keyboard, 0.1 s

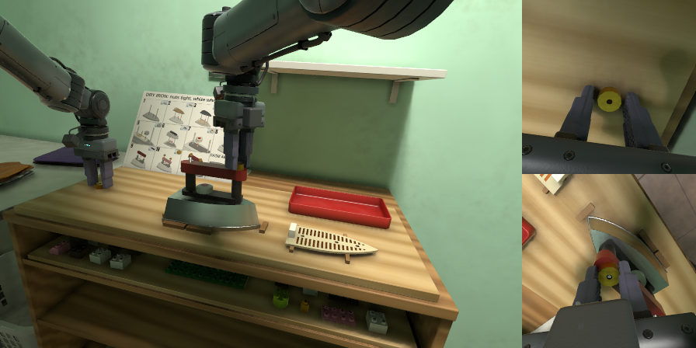R -38 158 550, -1 100 0, -69 0 -72, 25. L -422 286 706, 0 100 0, -97 0 24, 37. Base. Camera 321, 2 31 95, 100 -7 0

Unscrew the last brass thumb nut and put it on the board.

R> q12 x25 L> d2 r11 s1 e1
